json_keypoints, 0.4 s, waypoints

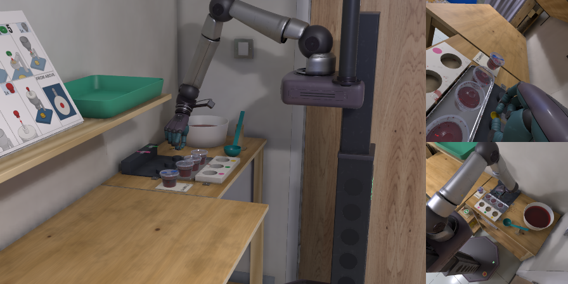R 535 54 61, 1 5 -100, 5 100 5, 2, tips 18 34 106, 18 58 107, 6 44 67, -10 41 60, -21 40 54. Base. Camera -175 1931 644, 29 -92 -26, -96 -30 0
{"arm": {"points": [533.4, 47.6, 180.5, 534.2, 43.3, 60.1, 535.3, 64.8, 61.3], "thumb": [17.6, 34.1, 105.8], "index": [18.4, 57.6, 107.4], "middle": [6.4, 43.7, 67.0], "ring": [-9.8, 40.7, 59.7], "little": [-21.3, 40.1, 53.9]}, "base": [0.0, 0.0, 0.000]}

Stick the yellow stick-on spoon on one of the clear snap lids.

{"arm": {"points": [467.6, -2.1, 178.9, 467.9, -6.1, 58.5, 468.9, 14.4, 59.6], "thumb": [17.6, 35.7, 104.8], "index": [18.5, 54.9, 106.1], "middle": [6.3, 43.7, 67.4], "ring": [-9.9, 41.0, 59.8], "little": [-20.7, 39.6, 54.6]}, "base": [-0.1, 0.1, 0.000]}
